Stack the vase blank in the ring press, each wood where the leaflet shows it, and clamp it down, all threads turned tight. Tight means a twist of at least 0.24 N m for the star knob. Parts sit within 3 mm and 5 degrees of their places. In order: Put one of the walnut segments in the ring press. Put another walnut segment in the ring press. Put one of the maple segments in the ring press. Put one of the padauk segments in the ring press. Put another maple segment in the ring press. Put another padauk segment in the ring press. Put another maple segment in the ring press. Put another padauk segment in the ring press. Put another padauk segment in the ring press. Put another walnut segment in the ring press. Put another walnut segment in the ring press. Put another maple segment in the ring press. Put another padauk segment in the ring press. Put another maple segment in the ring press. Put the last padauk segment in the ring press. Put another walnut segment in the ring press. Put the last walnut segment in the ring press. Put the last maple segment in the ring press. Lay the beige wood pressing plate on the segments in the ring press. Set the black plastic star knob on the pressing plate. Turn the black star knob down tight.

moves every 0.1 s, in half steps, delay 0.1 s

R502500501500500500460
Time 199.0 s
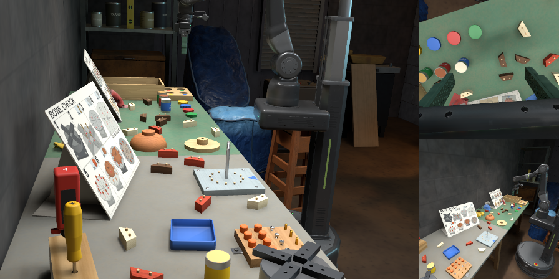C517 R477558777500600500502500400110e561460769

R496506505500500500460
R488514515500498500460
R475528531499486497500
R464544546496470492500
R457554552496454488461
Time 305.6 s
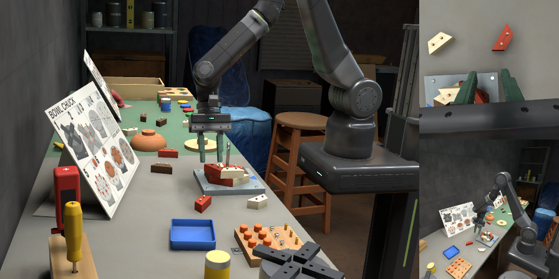C517 R506608551502594465400501498037e556475577

R485514440514566499500
R488514442513556498500
R491514453507536500500
R496510465503518499500
R497504482500508500500
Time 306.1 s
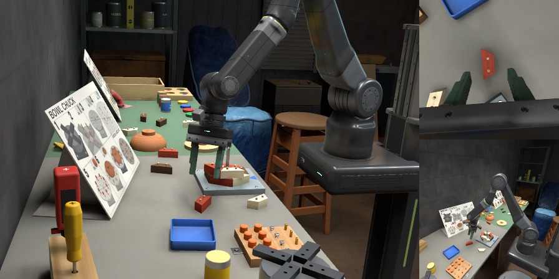C517 R503612538490597476408500539056e558478564

hold
hold
hold
hold
R503516502500498500492
R502536504500496500500
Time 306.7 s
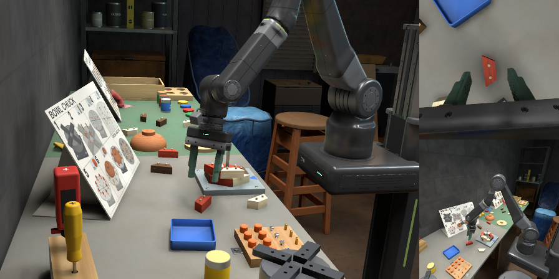C517 R503614536490597476408500540056e557479563

R502558504500494500500
R502570501500494500500
R502560501
R502538501
R503516502
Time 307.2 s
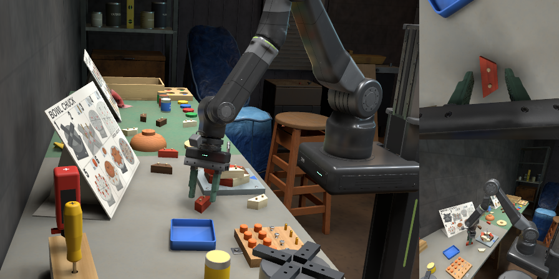C517 R503629536491597476407500537048e548489558

hold
hold
R502498501500500500460
R501500503500500500460
R499500502500500500460
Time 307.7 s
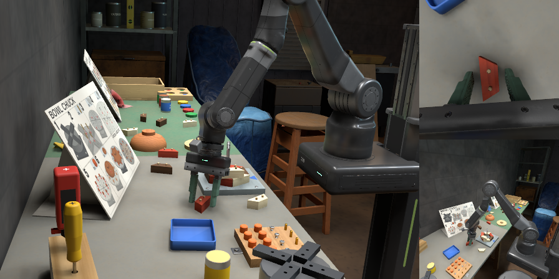C517 R503630536491597476407500537040e548489558

R500498500500500500460
hold
hold
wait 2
R502480501
R503458502499498502500
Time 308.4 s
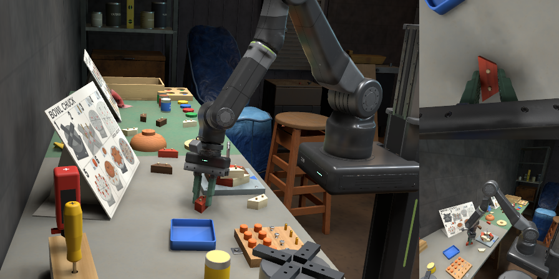C517 R503630536491597476407500537025e549488558

R514428508499492502500
R530406516500482500500
R560408532501466498500
R589428546501450498500
R604452560500444500500
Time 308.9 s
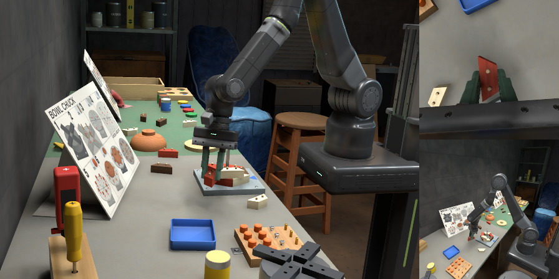C517 R512609541495597475402500518025e566472570

R605468574500440500500
R582474596501440498500
R552476615501440498500
R519480628501440498500
R493488629501442498500
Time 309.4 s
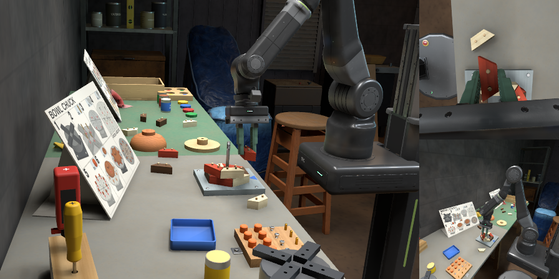C517 R534600569510597476410499457025e576463585

R483512614503452499500
R483536590503466499500
R490546552503482499500
R497542521502492501500
R500524507
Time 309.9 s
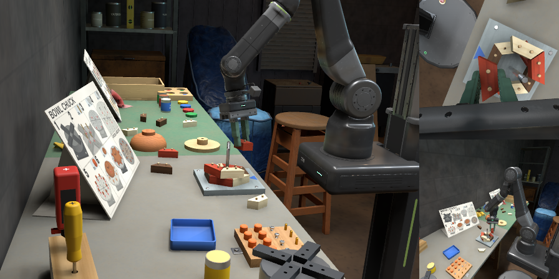C517 R531606589517597480425500434025e564468591

hold
hold
hold
R501516498
R500532496
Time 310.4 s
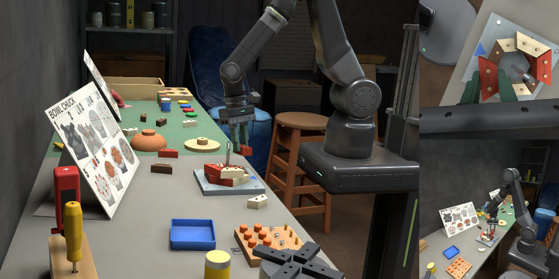C517 R531610589517597481425500434025e561470591

R496536495
R496534495
R499526497
R501518498
R502514501
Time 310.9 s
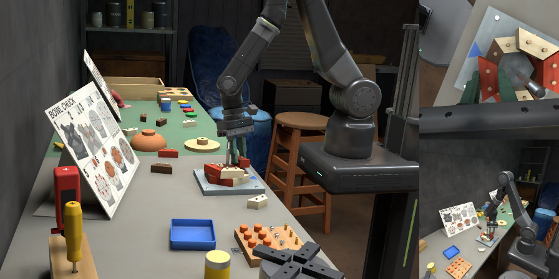C517 R530618588517597481425500434025e553475589

R502512501
R500506500
hold
hold
R503500499500500500512
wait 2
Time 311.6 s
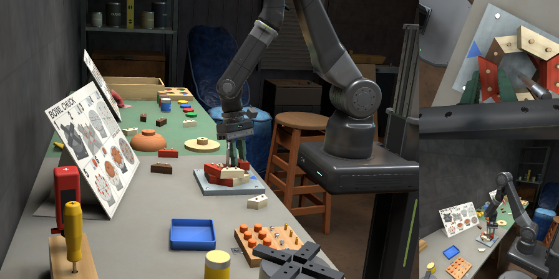C517 R530620588517597481425500434025e552476589

hold
hold
R500498500
hold
hold
hold
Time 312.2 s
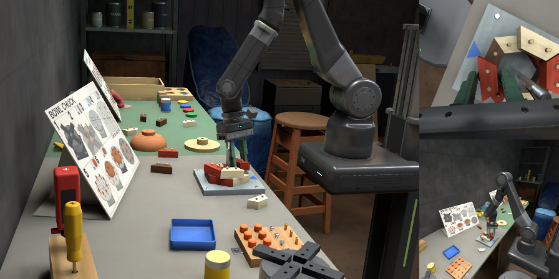C517 R530620588517597481425500434037e552476589

hold
R503480499
R502460501
R494446510
R482442522500502500500
R457442544498508503500
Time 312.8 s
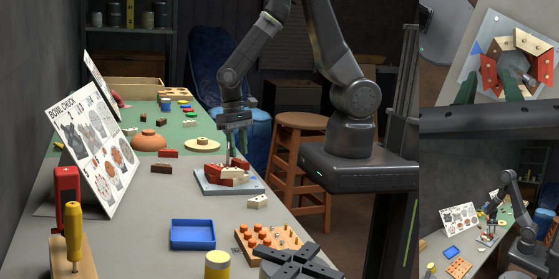C517 R527607592516597480424500435037e561470592

R438446565494516506500
R430456570492532509500
R435468561492542514500
R452476546493532512500
R470484531498518508500
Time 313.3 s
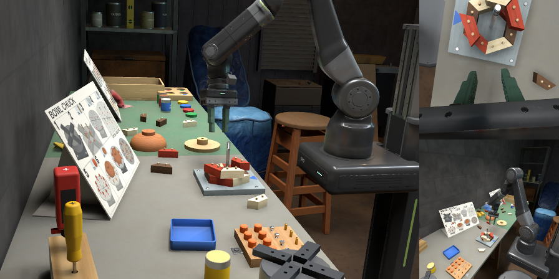C517 R510598608501596471410488458037e564468604

R485494514500508504500
hold
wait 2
R503498499
hold
R504498498
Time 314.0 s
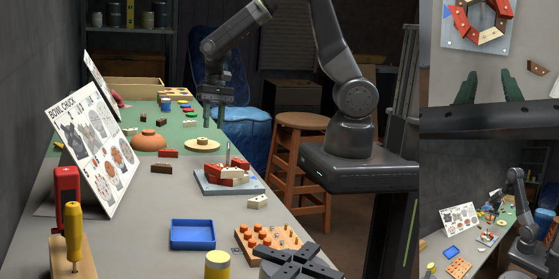C517 R509597609499596472409487460037e564468605

hold
R503498499
hold
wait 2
B501496500
B502490500
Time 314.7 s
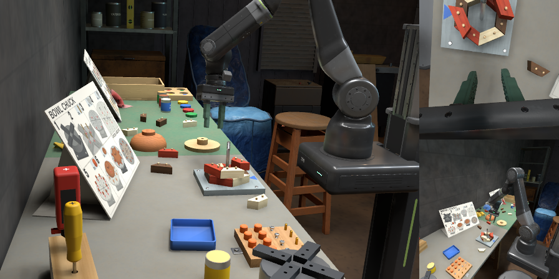C517 R509597609499596472409487460037e564468605

B503483500
B505476500
B506469500
B507463500
B508457499
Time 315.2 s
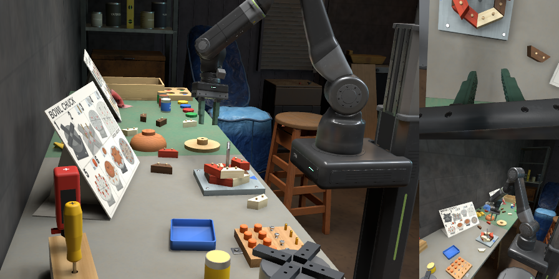C517 R504597623499596472409487460037e558468619

B510452499
B511447500
B511443500
B512439500
B513436499
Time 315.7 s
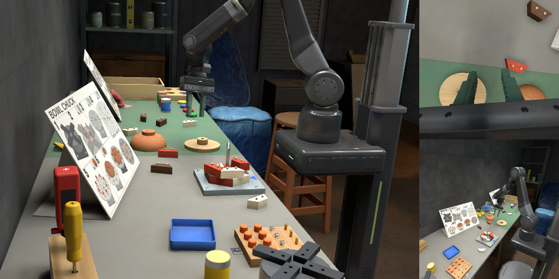C517 R492597652499596472409487460037e546468647

B513433499
B513432500
B513431500
B514431499
B514431499
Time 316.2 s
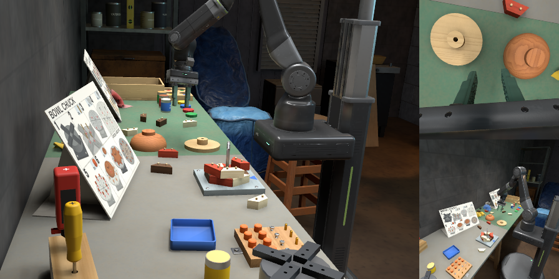C517 R475597692499596472409487461037e532468683

B513432500
B513435500
B512438499
B511441499
B511444500
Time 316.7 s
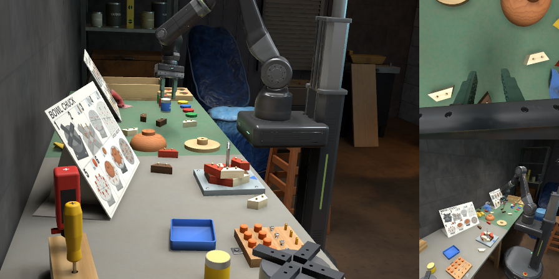C517 R462597725499596471409487461037e518468717

B510449500
B509454500
B508460500
B507466500
B506472500
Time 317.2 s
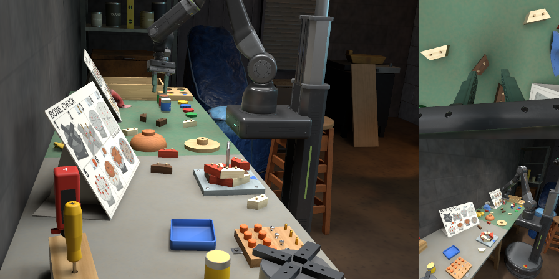C517 R453597745499596471409487461037e508468740

B504479500
B502486499
B501493499
hold
hold
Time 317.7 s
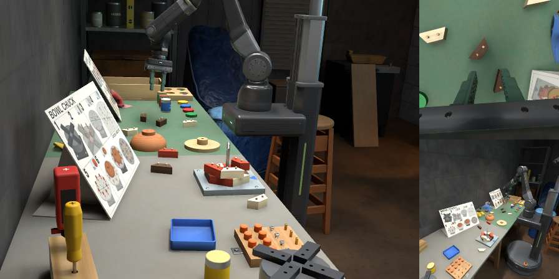C517 R451597751499596472409487461037e506468746

hold
hold
R495508504499502502519
R489518507498506503500
R477532515498518508500
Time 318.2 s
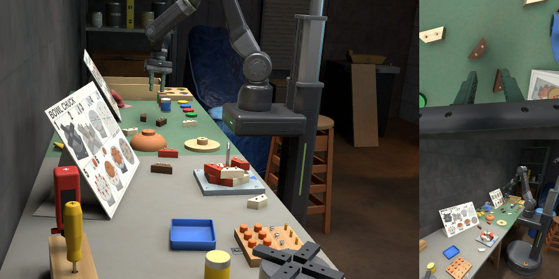C517 R449599752497596471408486463050e504469747

R469544521497528512500
R467548525496532514500
R468546523496532514500
R475536518498522511500
R486522512499510506500
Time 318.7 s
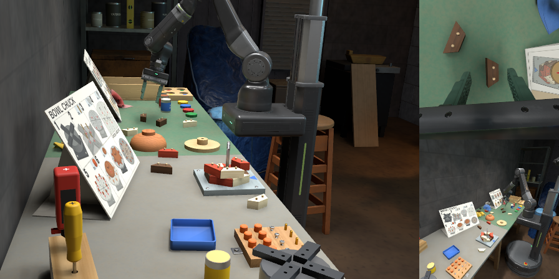C517 R441612758479593471404475488056e494475753

R494510506
hold
hold
hold
R499504497501500494492
R494514499504500486500
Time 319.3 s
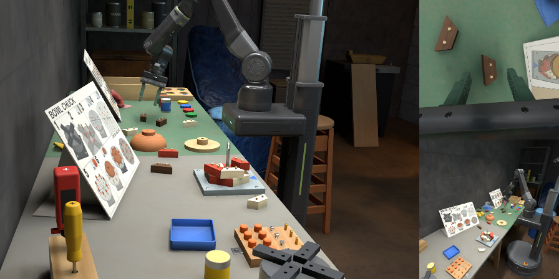C517 R440613759478593471404474490056e492477753

R488532497504502474500
R485546498505502468500
R488554497505500473500
R493552496501500482500
R498542496501500491500
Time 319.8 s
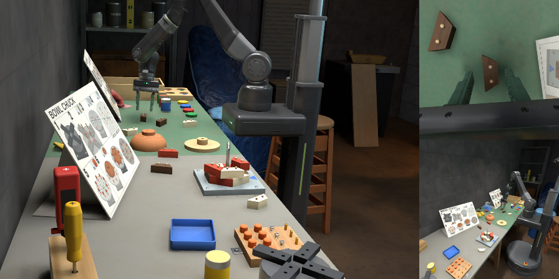C517 R436626758502597474401499490048e478489752

R501528498
R503512499
hold
hold
R500498500500500500460
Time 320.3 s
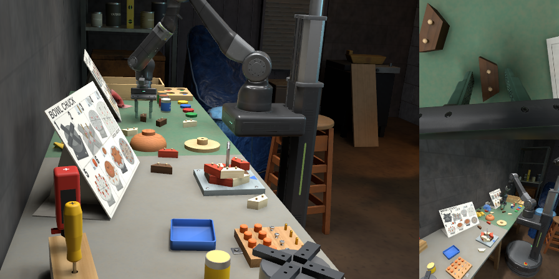C517 R436630758503597474401500490048e475492752

R500498500500500500460
R503500499500500500460
R503500499500500500460
R501498498500500500475
hold
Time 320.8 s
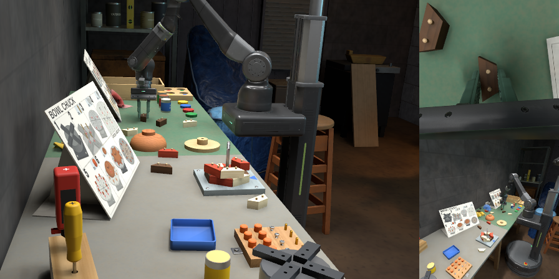C517 R436630758503597474401501490025e475492752

hold
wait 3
R503482499
R504460498
R510432483502496501500
R518416462500492500500
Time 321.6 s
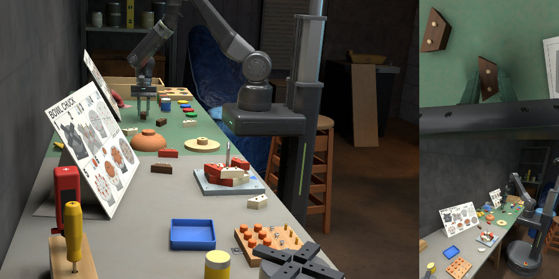C517 R436624758503597475401500489025e481486750

R532422430500484500500
R545442404500474500500
R552464389500462500500
R554480385498452499500
R557490383498444499500
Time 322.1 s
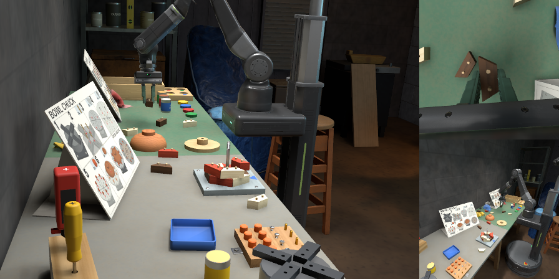C517 R448608731510597477408500460025e494475734

R557494383498438499500
R555494384498436499500
R556494385498436499500
R556494385498438499500
R554496385500438500500
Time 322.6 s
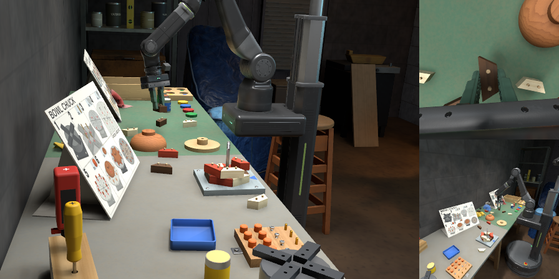C517 R461606702521597486442500418025e502473715

R554496385500438500500
R554494385498438499500
R553494387498436499500
R553496387498436499500
R553496387498438499500
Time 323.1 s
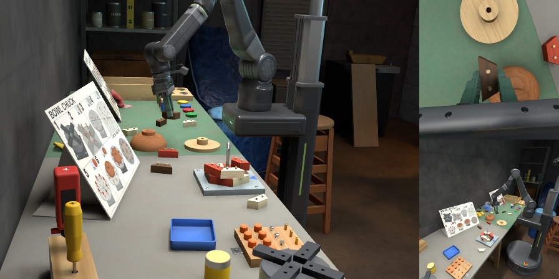C517 R476605666525597502505501400025e512476695

R552496389498438499500
R550494388498438499500
R550494388498438499500
R550494388498438499500
R550494388499438502500
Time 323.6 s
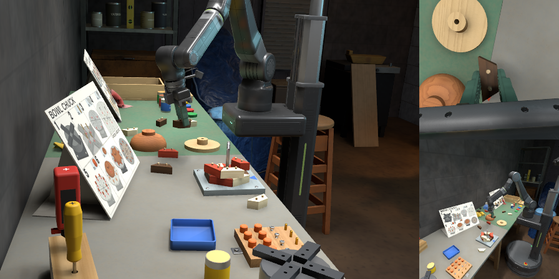C517 R488604637521597515557500418025e522484676

R548494387499440502500
R548496387498444499500
R548498387498452499500
R550500388498462499500
R547506393498472499500
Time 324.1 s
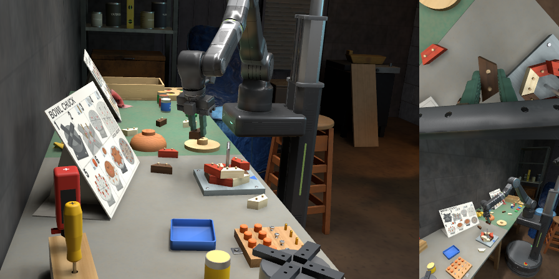C517 R502603602510597524592500460025e532498658

R542514404500482500500
R530520434
R516522465497498501500
R504512489
hold
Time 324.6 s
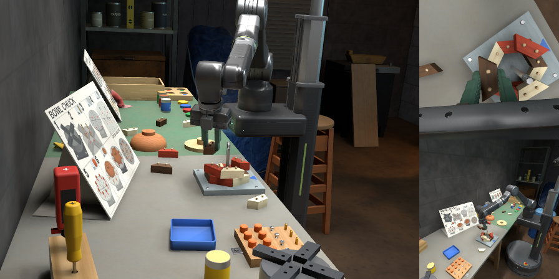C517 R509608585508597524595500468025e536510649

hold
hold
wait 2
R500498504
hold
R498498503
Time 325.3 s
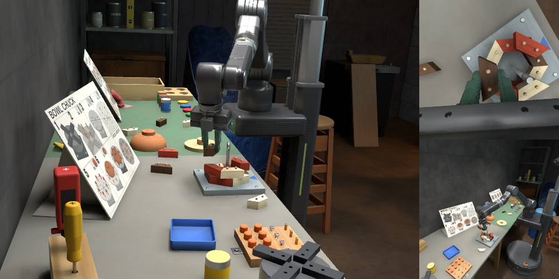C517 R508608586508597524595500468025e536510649

hold
hold
hold
R502514504
R505530503
R508538502
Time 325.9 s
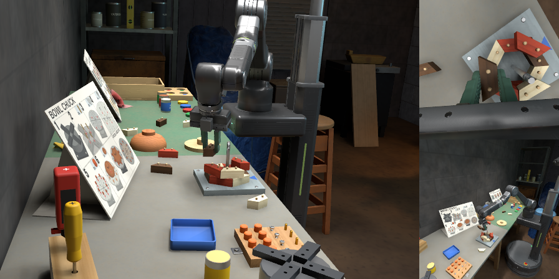C517 R509612586508597524595500468025e536512648

R506534501
R504526500
R502518501
R502514501
R501512503
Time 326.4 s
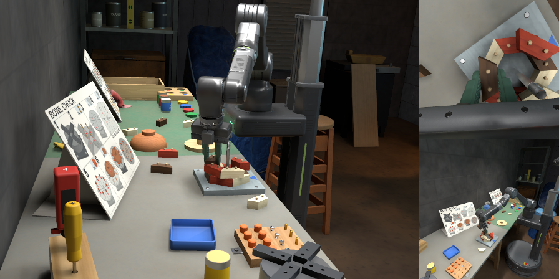C517 R509619586508597524595500468025e536515646

hold
hold
R501500503500500500512
R501498503
hold
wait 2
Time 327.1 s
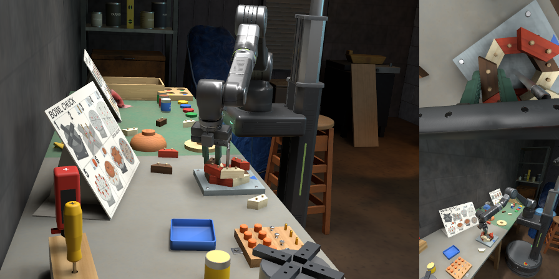C517 R510619586508597524595500468037e536516646

hold
hold
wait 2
R502480501
R499458502
R493430512
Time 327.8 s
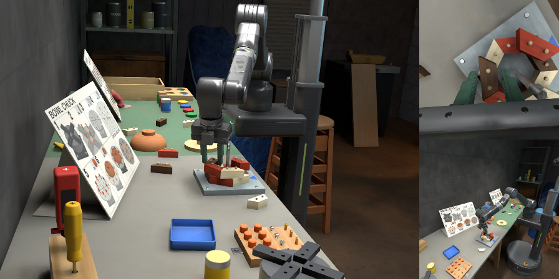C517 R510615586508597524595500468037e536513647

R481414528500502500500
R458424556498506503500
R437448584497512505500
R425472600499516506500
R420490604498518508519
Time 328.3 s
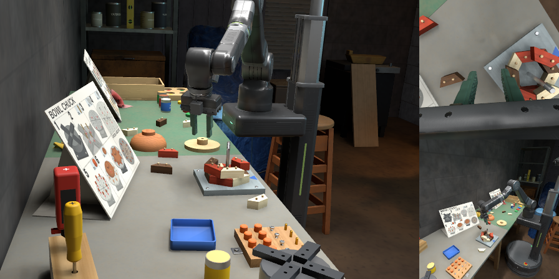C517 R496599603507597522592503460037e531495661

R419502603497520510500
R419506603498522511500
R415510601498522511500
R411510596497522512500
R407510591500522512500
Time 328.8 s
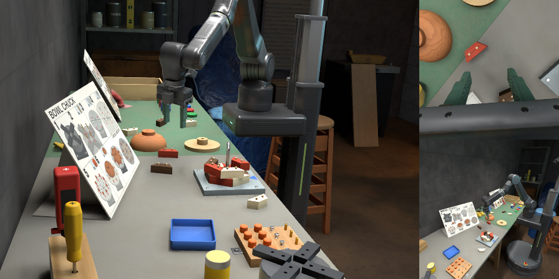C517 R471601634501598518580510440056e520485675

R401508586500522512500
R393510576500522512500
R387510570500522512500
R383510561500522512500
R381508556500524512500
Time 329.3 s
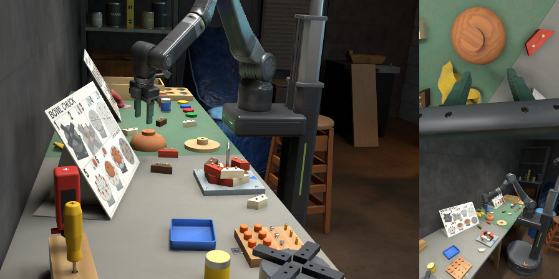C517 R440605654495598519563517425056e504488683

R378508549502524513500
R375510543502522513500
R374510540503520511500
R376512541501518510500
R382516539502514508500
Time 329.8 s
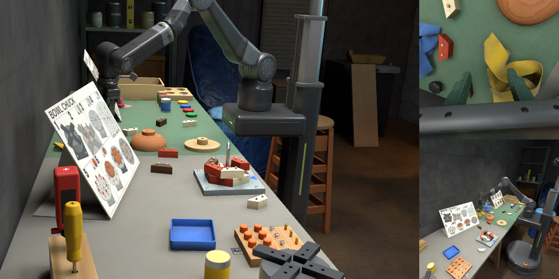C517 R409608665490597522547524415056e485502687

R395520536501508505500
R427522525
R459520515
R483510506501500503500
hold
